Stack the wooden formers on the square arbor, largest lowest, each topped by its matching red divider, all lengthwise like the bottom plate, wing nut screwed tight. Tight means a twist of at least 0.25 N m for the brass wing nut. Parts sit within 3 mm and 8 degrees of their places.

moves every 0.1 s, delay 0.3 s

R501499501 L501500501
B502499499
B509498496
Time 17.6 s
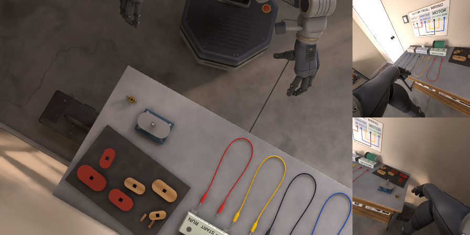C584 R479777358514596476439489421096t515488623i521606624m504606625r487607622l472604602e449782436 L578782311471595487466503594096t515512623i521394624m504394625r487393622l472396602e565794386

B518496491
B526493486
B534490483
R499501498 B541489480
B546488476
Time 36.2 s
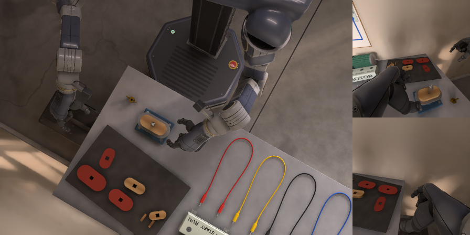C584 R419823275528590467429496429052t515501625i515593626m506543575r490540566l479539560e410814379 L504817270448581528547501588037t515489625i515417626m506456572r490460562l478461557e568839315

R505522453496496495500e508497470 L512495498r500500502l501500501
R505523454495496495500e509495468 L505498500r500500502
R505524456495496495500
R503524459496497495500
R502520469497497496500
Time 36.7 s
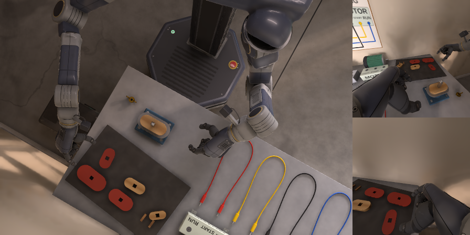C584 R422835249540585465436499423054t515500624i515595626m506543575r490540566l478539560e413812363 L517812266448581528548500588037t515489625i515417626m506456574r490460565l479461559e572838311

R502514481497498498500
R501507491
R500503498
hold
hold
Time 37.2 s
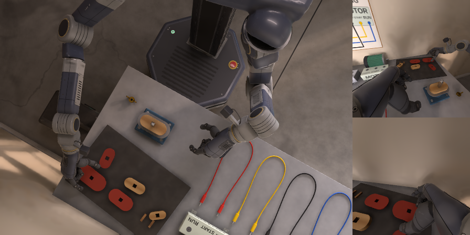C584 R424847232547580464441499420054t515500624i515595626m506543575r490540566l478539560e418810351 L517812266448581528548500588037t515489625i515417626m506456574r490460566l479460559e572838311

hold
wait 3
R501498502 L500499501
hold
hold
hold
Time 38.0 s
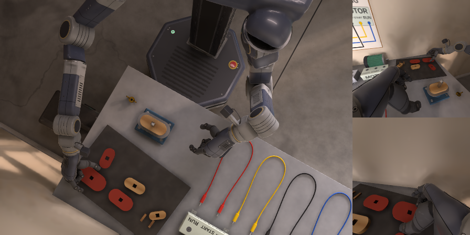C584 R424847232547580463440498420054t515500624i515595626m506543575r490540566l478539560e418811351 L517812266448581528548500588037t515489625i515417626m506456574r490460566l479460559e572838311

R501504502t500505500i500496500
R501509502
R501510502t500505500
R501509502t500505500i500497500
R501507502t500505500i500497500
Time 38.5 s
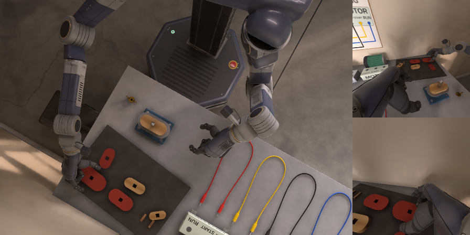C584 R424849232547580463440498420048t515504624i515591626m506543575r490540566l478539560e419811351 L517812266448581528548500588037t515489625i515417626m506456574r490460566l479460559e572838311

R500506502t500505500i500496500
R500504502t500504500i500497500
R500502501t500504500i500496500
Rt500504500i500496500
Rt500504500i500496500
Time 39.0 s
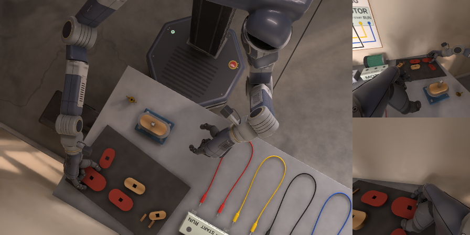C584 R424853233547580463440498420040t515510624i515587626m506543575r490540566l478539560e420813352 L517812266448581528548500588037t515489625i515417626m506456574r490460566l479460559e572838311

Ri500496500
Rt500499500i500500499
Rt501507499i501492499m500500498r500500498l501500499
R501497502t501517498i501484498m500500497r500500497l501500497
R503487503t502523496i502478497m500500497
R506476506500499500500m500500497r500500497l501500497e492495504
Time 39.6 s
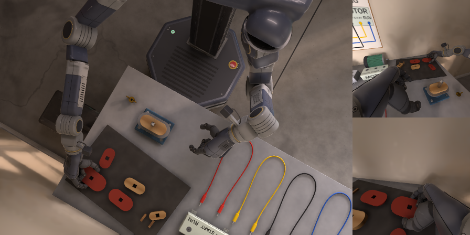C584 R424853233547580463440498420035t515512624i515583625m506543574r490540566l479539560e420813352 L517812266448581528548500588037t515489625i515417626m506456574r490460566l479460559e572838311

R515472514t502524495i502476496m500500497r500500497l501500497e491498510
R526473523500498500500m500500497e493504516
R532476528500497499500t501524496m500500497r500500497l500500498
R535479530500497499500m500500497r500500497l500500498
R536480530501497500500
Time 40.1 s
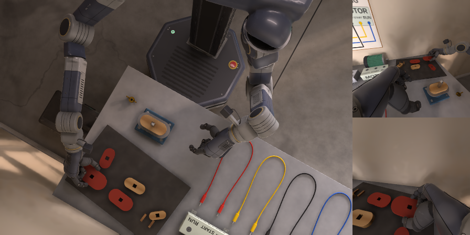C584 R429844237547580464441498419033t515515624i515582625m506543570r490540562l479539556e417813357 L517812266448581528548500588037t515489625i515417626m506456574r490460566l479460559e572838311

R536480530501497500500m500500497r500501497l500501498e501507513
R536480531500497500500e501506511
R536480531500497499500e502506509
R536480531501497499500m500501498r500501499l500501499e503505505
R536481531501497500500e503504503
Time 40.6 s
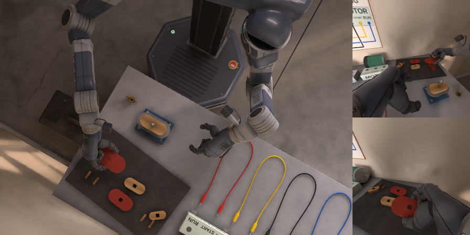C584 R449831254549580466445498417033t515515624i515582625m506544565r490541558l479540552e418819365 L517812266448581528548500588037t515489625i515417626m506456574r490460566l479460559e572838311

R537483531500497500500e504504501
R538487531500497500500m500501499r499501499l500501499e505505500
R536494530501497500500e508507502
R532501527501497500500e510509504
R522504519e508508505
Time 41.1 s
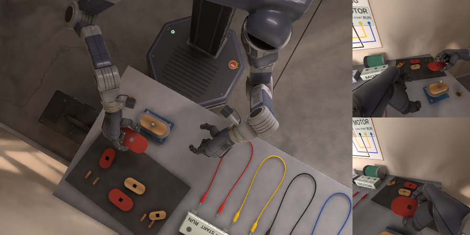C584 R467822269551580468448498414033t515515624i515582625m506545563r490542557l478541551e420822368 L517812266448581528548500588037t515489625i515417626m506456574r490460566l479460559e572838311

R513505512e505506504
hold
R502500502
R501499501500499500500
hold
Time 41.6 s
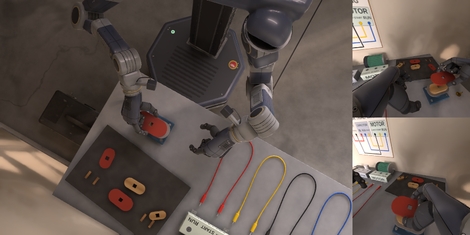C584 R479823279552580470451499413034t515515624i515582625m506545562r490542556l478542551e424825370 L517812266448581528548500588037t515489625i515417626m506456574r490460566l479460559e572838311

hold
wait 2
R500500501
R499501501
hold
hold
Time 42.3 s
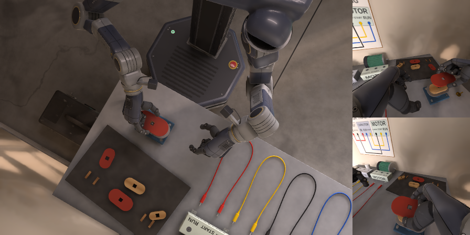C584 R479823279552580470451499413034t515515624i515582625m506545562r490542556l478542551e424825370 L517812266448581528548500588037t515489625i515417626m506456574r490460566l479460559e572838311

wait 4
R502505501500499500500
R503510501500498500500
R501512501
R500511501
R500515501
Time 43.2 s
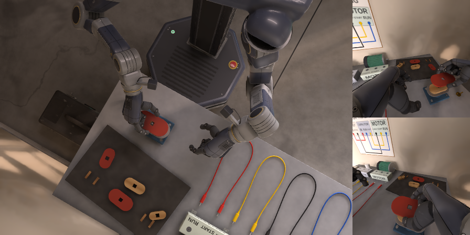C584 R480826279552580471453499412034t515515624i515582625m506545562r490542556l478542551e425826372 L517812266448581528548500588037t515489625i515417626m506456574r490460566l479460559e572838311

R500519501
R501521501e507507514
R501520501e506506513
R500515501e505505510
R500510501e503503506
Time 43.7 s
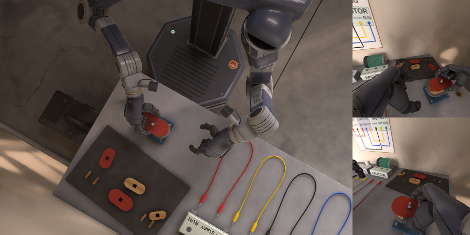C584 R480834279552580471453499412034t514515624i515582625m506545562r490542556l478542551e428830378 L517812266448581528548500588037t515489625i515417626m506456574r490460566l479460559e572838311

hold
R501501501
hold
hold
R501500501t502518497i502482498r500501500
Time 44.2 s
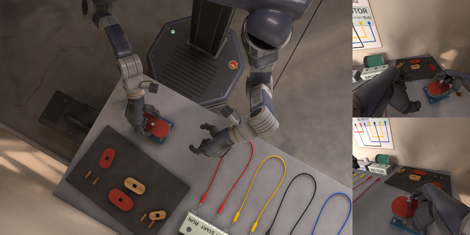C584 R480839279553580471453499412033t515515624i515582625m506545562r490542556l478542551e430832381 L517812266448581528548500588037t515489625i515417626m506456574r490460566l479460559e572838311

R501497501t501506500i501494500
R501485501499500500500t500499500i500501500r500499500
R500470500499500499500t500498500i500502500r500499500
R498459495499500498500t500497500i500503500e482483472
R496455487499501498500t500496500i500504500e479477464
R491468472499501497500t500493500i500504500m500499505r500500503l500498504e484477465
R487486457498500497500m500498507r500499503l500499503e491481470
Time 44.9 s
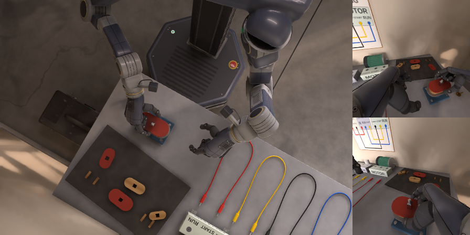C584 R479831279553579471453499412037t514512624i515584625m506545562r490542556l478542551e426828374 L517812266448581528548500588037t515489625i515417626m506456574r490460566l479460559e572838311

R484502451498500497500t501497500m500499508r500499507l501498506e496487477
R483512451498501497500m500499507e501491481
R484521454498502497500m500500505l500500503e504495484
R485527456498502497500r500500502l500500502e506497485
R485532458498501497500r500500502l500500502e508497485
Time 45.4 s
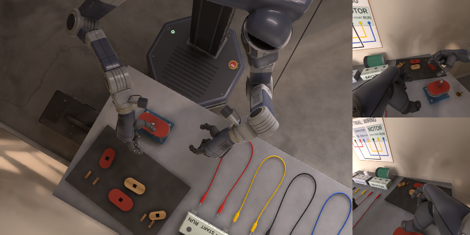C584 R473821259557576469452500412045t515506625i515588625m506544570r490541561l478540555e421818358 L517812266448581528548500588037t515489625i515417626m506456574r490460566l479460559e572838311

R485534460498501497500r500500502l501499502e509496484
R486535463498502497500r500500502e510496482
R487533467498502498500e510495482
R490526478498501499500
R494517489
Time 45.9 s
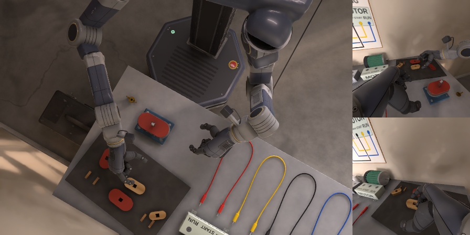C584 R465838233562571466451501413045t515506625i515588625m506543574r490541565l479539559e425815349 L517812266448581528548500588037t515489625i515417626m506456574r490460566l479460559e572838311

R497509496
hold
hold
hold
hold
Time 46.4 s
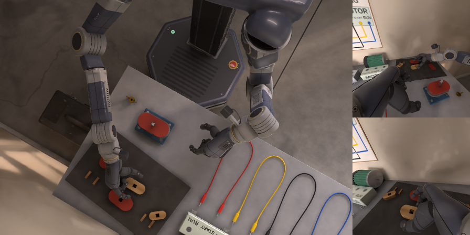C584 R463846226562570464450500413045t515506625i515588625m506543574r490540566l479539559e428814344 L517812266448581528548500588037t515489625i515417626m506456574r490460566l479460559e572838311

R499504502t500504500i500494500
R499508502
R500509502i500494500
R500507501t500503500i500494500
R500507501t500503500i500495500
R500506502t500503500i500495500
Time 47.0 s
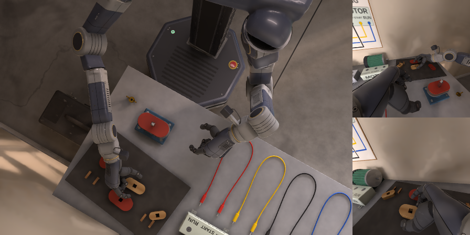C584 R462849226562570464450500413039t515509625i515583625m506543574r490540566l479539559e428815345 L517812266448581528548500588037t515489625i515417626m506456574r490460566l479460559e572838311

R500505502t500503500i500495500
R499504501t500504500i500496500
R499503501t500504500i500496500
R500503501t500504500i500496500
R500502501t500504500i500496500
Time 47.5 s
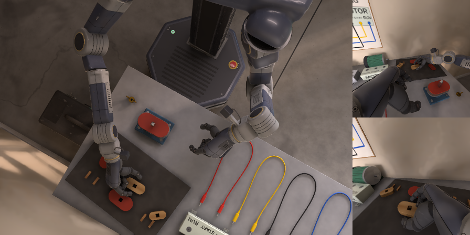C584 R462852226562570464450500413031t515513625i515575625m506543574r490540566l479539559e429816345 L517812266448581528548500588037t515489625i515417626m506456574r490460566l479460559e572838311

Rt500505500i500496500
Rt500505500i500496500
Rt500505500i500496500
Rt500505500i500496500
Rt500505499i500496499
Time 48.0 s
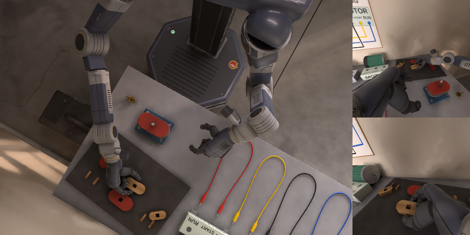C584 R462854226562570464450500413022t515520625i515570625m506543574r490540566l479539559e430816345 L517812266448581528548500588037t515489625i515417626m506456574r490460566l479460559e572838311

Rt501513497i502487497m500500498r500500497l500501498
R501497502t501521494i503479493m500500497l501500497
R501486505t501522494i503478493m500500497r500500497
R502474510t502523494i503477493m500500497r500500497l501501498
R506468523m500500497r500500497l501500498e489502515
R511468535m500500497l500500498e489508524
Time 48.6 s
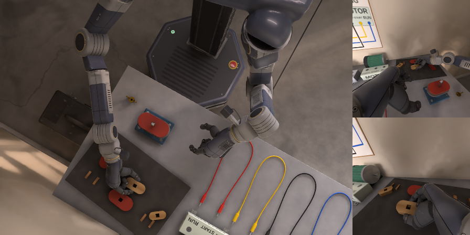C584 R462853226562570464450500413018t515523624i515568625m506544572r490540563l479539557e429816346 L517812266448581528548500588037t515489625i515417626m506456574r490460566l479460559e572838311

R514470543m500500497r500500497l500500498e493513528
R515472546e496514528
R515473546m500500497r500501497l500501498e498513527
R515474546e500511525
R515474547501498499500e501510523
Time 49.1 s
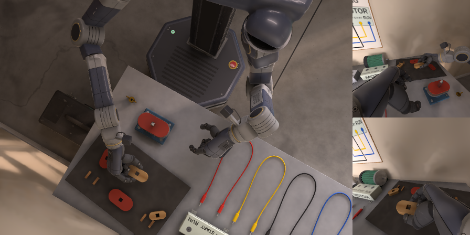C584 R467836242562570463450499414018t515523624i515568625m506544567r490540560l479540554e425822358 L517812266448581528548500588037t515489625i515417626m506456574r490460566l479460559e572838311

R515476548m500501498r500501498l500501498e502510522
R515483548e506512524
R515490545e510513525
R512496533m500501499r499502499
R507500520
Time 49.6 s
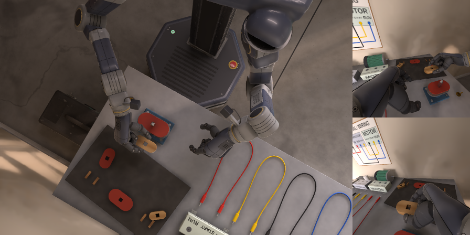C584 R474823267562569464450500413018t515523624i515568625m506544564r490542557l478541552e427828372 L517812266448581528548500588037t515489625i515417626m506456574r490460566l479460559e572838311

R504501510
R502501504500499500500
hold
hold
hold
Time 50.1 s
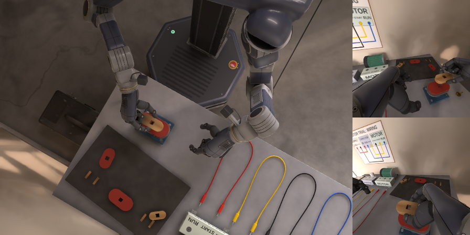C584 R479821279563569464451500413019t515523624i515568625m506545563r490543556l478541551e431832379 L517812266448581528548500588037t515489625i515417626m506456574r490460566l479460559e572838311

R500506501
R500512500
R500513500
R500511501
R500514502
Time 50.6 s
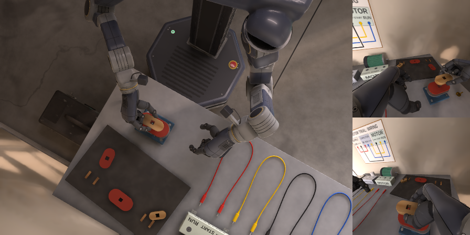C584 R479824279563569465451500413019t515523624i515568625m506545563r490543556l478541551e433833381 L517812266448581528548500588037t515489625i515417626m506456574r490460566l479460559e572838311

R500517501e510505512
R501518501e510505511
R501517502e510505511
R500513502e508503508
R500508501e505502505
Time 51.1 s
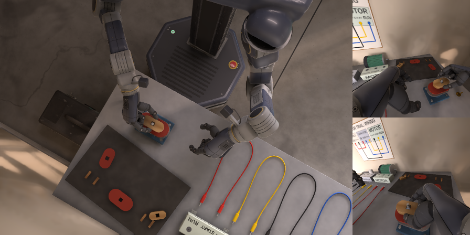C584 R479832279563569465451500413018t515523624i515568625m506545563r490543556l478541551e439836386 L517812266448581528548500588037t515489625i515417626m506456574r490460566l479460559e572838311

R501504501e502501502
hold
hold
R500500501t502517496i502483495
R499497502t501506499i501494499
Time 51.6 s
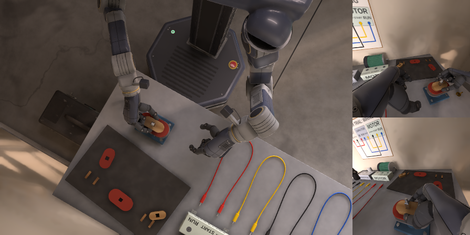C584 R479836279563569464451500413018t515523624i515568625m506545563r490543556l478541551e441837389 L517812266448581528548500588037t515489625i515417626m506456574r490460566l479460559e572838311

R495487504t500499500i500501500
R490477504500501501500t500498500i500502500
R483474494500502501500t499497500i500503500
R479477481501502501500t500496500i500504500
R480490467501502502500t500489500i500512500m500499505r500498504l500500503e469479466
R483504457500502502500t500483500i500518500m500498507r500499503l500499503e478481467
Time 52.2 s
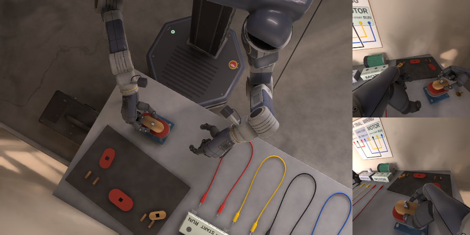C584 R476830280562570464450500413022t516521624i515570626m506545563r490543556l478541551e435835385 L517812266448581528548500588037t515489625i515417626m506456574r490460566l479460559e572838311

R485511453500503502500m500498507r500498507l501498506e487484468
R486513454500503502500t500492500m500500506r500499504l501499504e492484468
R485513454500503502500m500500505r500500504l500500503e495484468
R484513454500503501500r500500502l500500502e497483467
R484514454500503501500r500500502e500482467
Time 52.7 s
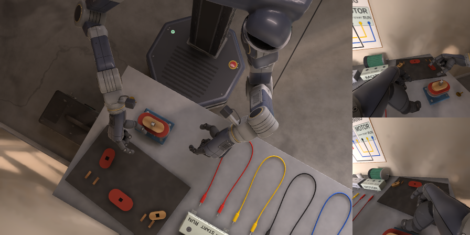C584 R465830259558573463447500415046t515504625i515589626m506543570r490541561l478540555e424824366 L517812266448581528548500588037t515489625i515417626m506456574r490460566l479460559e572838311

R484514454500503502500r500500502
R484514454500503503500r500500502l501500501
R485515456
R486517460500503502500r500499501
R487519465500503502500l500499501
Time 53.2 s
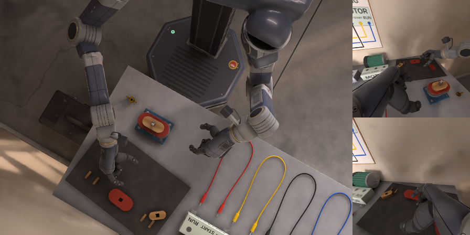C584 R456837230554575462443499418048t515503625i515590626m506543574r490541565l478540558e425814347 L517812266448581528548500588037t515489625i515417626m506456574r490460566l479460559e572838311

R491517477500502502500
R494512489
R496507497
R498503501500501501500
hold
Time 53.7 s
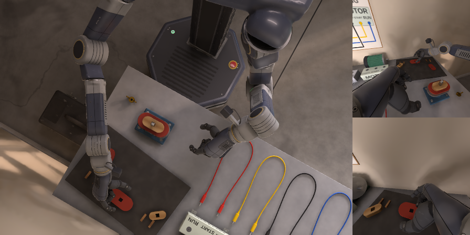C584 R451845214552576461441499419048t515503625i515590626m506543574r490540566l478539560e432807334 L517812266448581528548500588037t515489625i515417626m506456574r490460566l479460559e572838311

hold
hold
hold
R500505502t500503500i500497500
R499510502t500504500i500496500
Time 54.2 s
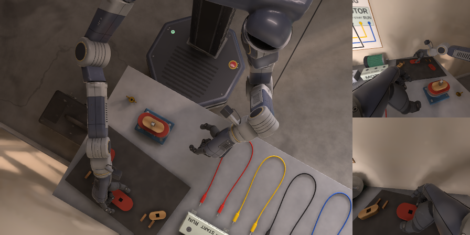C584 R450847213551577461440498420048t515503625i515590626m506543574r490540566l478539560e432807334 L517812266448581528548500588037t515489625i515417626m506456574r490460566l479460559e572838311

R499511501
R500510501t500504500i500496500e502499498
R500508502i500496500
R499506502t500503500
R500504502t500503500i500496500
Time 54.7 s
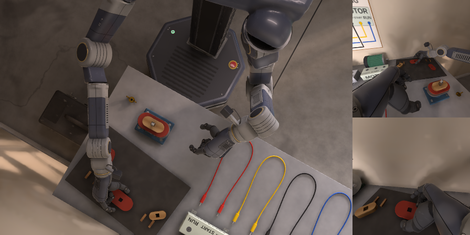C584 R450851213551577461440499420042t516507625i515586626m506543574r490540566l478539560e433807333 L517812266448581528548500588037t515489625i515417626m506456574r490460566l479460559e572838311

R501502502t499503500i499496500
Rt499503500i499496500
R500500501t500503500i500495500
Rt500504500i500495500
Ri500494500
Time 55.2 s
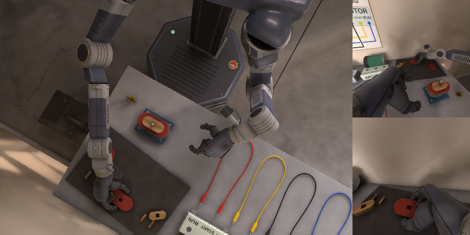C584 R450854214551577461440498420035t515511625i515579626m506543574r490540566l478539560e434808333 L517812266448581528548500588037t515489625i515417626m506456574r490460566l479460559e572838311

Rt499504500i500494500
R500497502i500495499
R501487504t500514498i502487497m500500498r500500498l501501498
R504476509t502522496i503479495m500500497r500500497
R508472520500499500500t502525495i503478494m500500497l501501497
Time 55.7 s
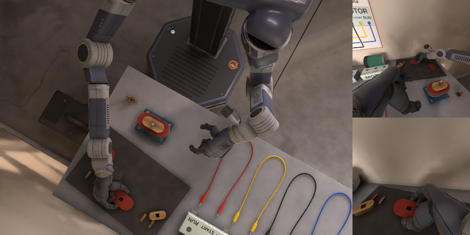C584 R450853214551577461440499420031t515513625i515574626m506543574r490540566l478539560e434808333 L517812266448581528548500588037t515489625i515417626m506456574r490460566l479460559e572838311

R513473531500498500500t502525495i503476494m500500497r500500497l501500497
R516476539500497500500m500500497r500500497e483513527
R518478542500497500500m500500497l500500498e486513528
R519480543500497499500m500500497r500500497l500500498e490514527
R519480543500497499500e493513525
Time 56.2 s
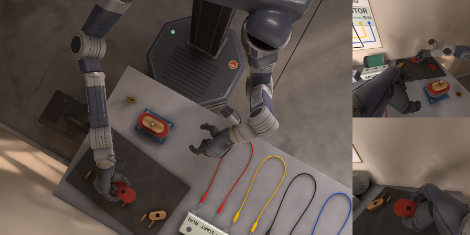C584 R455840225551577462442498419029t515515624i516574625m506544569r490540562l479539556e426812343 L517812266448581528548500588037t515489625i515417626m506456574r490460566l479460559e572838311

R519480543501497500500m500500497r500501497l500501498e495511523
R519479543501497500500e496510521
R519480543500496500500e497509519
R519480543t502524495m500501498r500501498l500501498e498508518
R520482544501497499500e500508517
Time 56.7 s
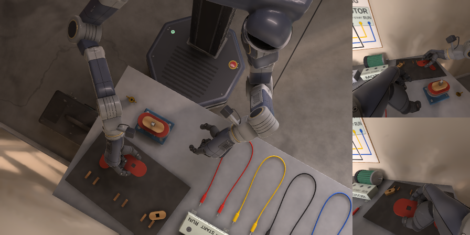C584 R465829248553577463445498416029t515515624i516574626m506544565r490541558l478540553e423819357 L517812266448581528548500588037t515489625i515417626m506456574r490460566l479460559e572838311

R520487544501496499500e502509518
R519495542501496500500e506512521
R517502538t503524495m500501499r500502499e509513522
R512505527501498500500
R508505516
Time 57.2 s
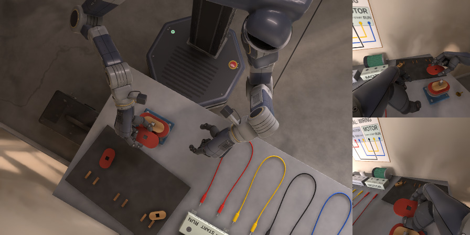C584 R475822271555576466449498414029t516515624i516574626m506545563r490542556l478541551e424825368 L517812266448581528548500588037t515489625i515417626m506456574r490460566l479460559e572838311

R504503508
R501501503500499500500
hold
hold
hold
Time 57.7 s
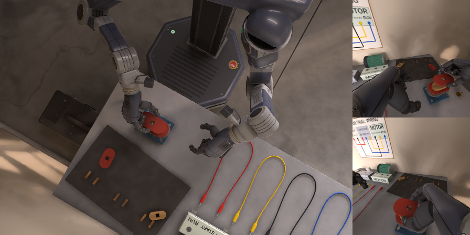C584 R479824279556577468451499413029t517515624i516574626m506546562r490543556l478541551e427829374 L517812266448581528548500588037t515489625i515417626m506456574r490460566l479460559e572838311

R501506500501499501500
R501513499501499503500
R501513500
R500511501
R500513501
R500515501
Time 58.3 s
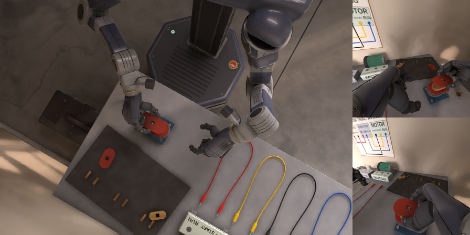C584 R479828279554578469452498412029t517515624i516574626m506546562r490543556l478541551e428830375 L517812266448581528548500588037t515489625i515417626m506456574r490460566l479460559e572838311

R501513501e503503507
R501508501
R500504501
hold
hold
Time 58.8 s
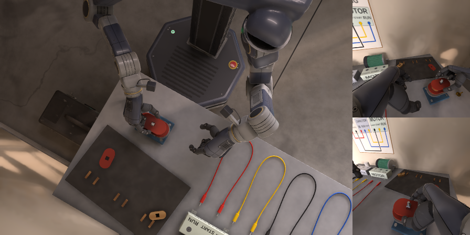C584 R479834279554578469452498412029t517515624i516574626m506546562r490543556l478541551e431832380 L517812266448581528548500588037t515489625i515417626m506456574r490460566l479460559e572838311

R501499501t500518497i501481496 L494506489500497500500t500497500i500503500
R500497502t500506499i500493499 L488512475500493500500t500495500i500505500
R494487505t500499500i500501500 L483517465500491499500t500498500i500502500
R486475509t500498500i501502500 L480519459499489499500t500494499i500506499
R476467518t500496500i501502500 L478520457499487499500t499500500i500500499
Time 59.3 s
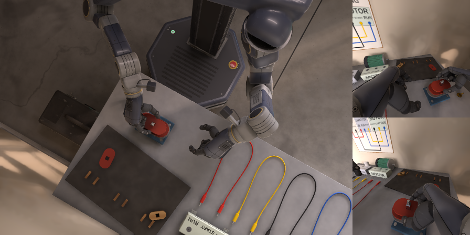C584 R479834279554578469452498412029t517515624i515575626m506546562r490543556l478541551e431832380 L515813263447581527545500589035t515488625i515419626m506456574r490460566l479460559e571838311

R470466526t500495500i501505500m500500501e481488513 L478520457499487499500i500499500
R466471532t499493500i500509500m500499505r500499502l501498503e484490524 L478521457499487500500t500502500
R464477534t498496500m500498507r500498506l501498505e490493532 L478521456499487500500
R464481534m500498507r500498504l500499504e494494534 L478521455499487499500
R467483532m500499507r500498506l500499502e496494531 L478521455499487499500
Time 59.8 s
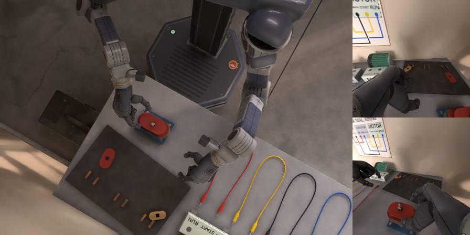C584 R466819289554578468452498412038t517510624i516581626m506545564r490543556l478541551e423827386 L502826237444581514523499597032t515485625i515421625m506456574r490460566l479460559e567836306

R476487524i499501500r500499505l500500502e498495522 L478521455499487499500
R486492515e498496513 L479521456499487500500
R494496507 L480522459498487500500
Rm500500501r500500501l500500502 L483523464498488499500
R500500501r500500501 L488519475499491499500
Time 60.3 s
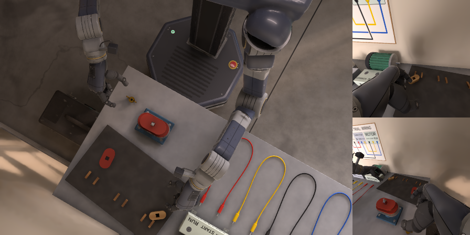C584 R452812303554578469452498412042t515507624i515586626m506543573r490540564l478539556e422825400 L491836214443582503503499600032t515485624i515420626m506456574r490460566l479460559e561831295

L494513487499494500500
Rl501500501 L498506495
Rl501500501
hold
hold
